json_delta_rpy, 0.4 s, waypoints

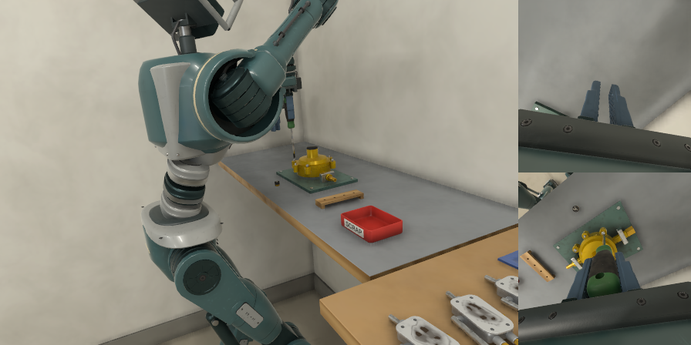R 374 131 218, 2 0 -100, 41 91 1, 32. L 463 401 130, 0 0 -100, 96 27 0, 15. Base. Camera -234 -866 380, 41 87 -29, 88 -46 -11

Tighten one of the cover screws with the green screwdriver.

{"right": {"position": {"x": 0.1, "y": 0.1, "z": 0.2}, "rotation": {"roll": 0.4, "pitch": 0.3, "yaw": 53.0}, "grip": 0.00}, "left": {"position": {"x": 0.5, "y": 0.1, "z": -0.1}, "rotation": {"roll": -0.2, "pitch": 0.1, "yaw": -0.2}}, "base": {"forward": -0.1, "left": 0.0, "turn_left": 0.0}}
